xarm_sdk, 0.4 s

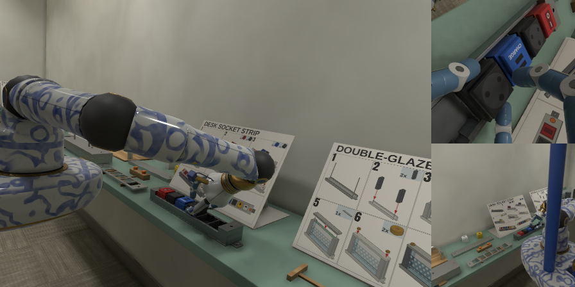R 454 -138 54, -17 78 -60, 77 49 41, 40, tips 0 -33 147, 16 9 143, -28 17 147. Base. Camera 92 -790 338, 53 84 -15, 85 -52 10
arm.set_servo_cartesian([454.2, -138.2, 54.0, 145.9, -43.1, 147.3])
arm.set_gripper_position(241)
arm.move_thumb(0.0, -33.0, 146.6)
arm.move_index(15.9, 9.4, 143.1)
arm.move_middle(-28.5, 16.7, 146.8)
base.move(0.0, 0.0, 0.0)

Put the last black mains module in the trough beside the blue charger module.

arm.set_servo_cartesian([454.3, -138.2, 54.1, 145.9, -43.1, 147.3])
arm.set_gripper_position(292)
arm.move_thumb(0.0, -37.7, 146.8)
arm.move_index(21.8, 12.7, 143.6)
arm.move_middle(-33.0, 19.3, 146.9)
base.move(0.2, 0.2, 0.0)
